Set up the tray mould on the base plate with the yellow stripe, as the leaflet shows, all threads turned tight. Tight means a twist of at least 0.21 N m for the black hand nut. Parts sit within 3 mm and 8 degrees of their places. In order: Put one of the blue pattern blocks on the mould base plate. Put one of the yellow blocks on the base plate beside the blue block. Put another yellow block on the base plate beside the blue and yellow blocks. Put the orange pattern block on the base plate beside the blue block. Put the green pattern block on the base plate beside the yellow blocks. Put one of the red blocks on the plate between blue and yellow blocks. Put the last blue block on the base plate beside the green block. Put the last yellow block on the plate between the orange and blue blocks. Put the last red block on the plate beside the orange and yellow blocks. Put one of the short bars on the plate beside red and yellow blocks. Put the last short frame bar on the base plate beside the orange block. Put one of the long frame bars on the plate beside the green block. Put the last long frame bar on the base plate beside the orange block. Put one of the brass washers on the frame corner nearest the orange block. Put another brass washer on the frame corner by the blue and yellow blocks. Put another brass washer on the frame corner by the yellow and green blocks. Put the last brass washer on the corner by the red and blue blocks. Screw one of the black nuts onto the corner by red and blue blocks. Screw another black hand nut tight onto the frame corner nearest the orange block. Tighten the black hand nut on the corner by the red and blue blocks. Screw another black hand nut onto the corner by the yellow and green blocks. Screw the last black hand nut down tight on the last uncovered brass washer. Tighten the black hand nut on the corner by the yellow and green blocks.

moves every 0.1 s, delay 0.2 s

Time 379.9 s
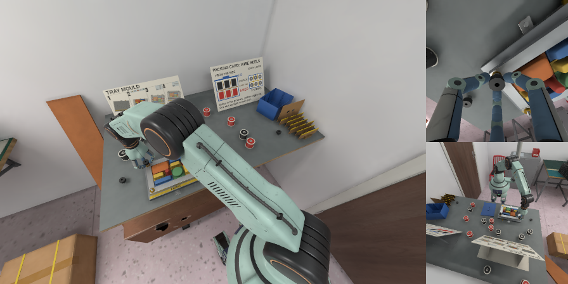C553 R412657341500600500569500427028t500477647i519511647m482511647e477555300 E475552

R500500500501556499500t500511495i485492492m513492493
R500500500500555500500
R501500500500555500500m511493494
R501500500500555500500
R501500499500556499500
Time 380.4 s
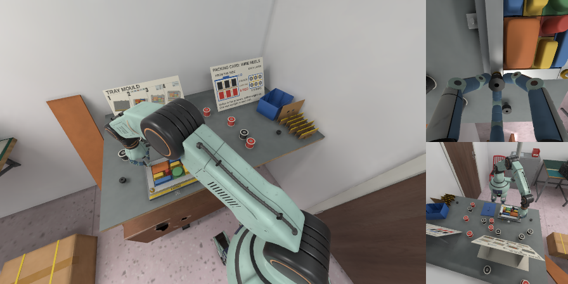C553 R412658341500600499475499403024t500479646i518510645m484509645e477555300 E475552

R501499499500556499500
R501500499500555499500
R501500499501555500500
R501499499501555500500i488491494
R500500499500555500500
